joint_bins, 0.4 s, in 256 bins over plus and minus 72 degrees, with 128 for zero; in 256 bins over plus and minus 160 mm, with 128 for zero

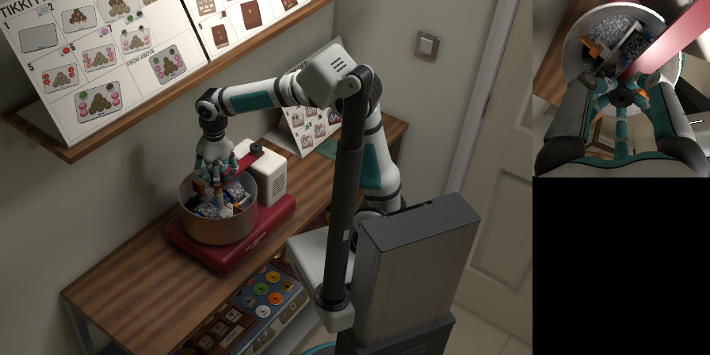R joints -42 10 107 0 63 -157, 417 324 1109, 1 0 -100, -95 -32 -1, 32, tips 0 -23 146, 23 -7 146, 15 20 146, -14 20 146, -24 -8 146. Torso joints 702. Base. Camera -832 675 2286, 68 -28 -68, -37 -93 0

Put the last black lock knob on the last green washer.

128 128 128 128 128 190 27 128 128 128 128 128 128 128 128 128 128 128 128 128 128 128 128 128 128 128
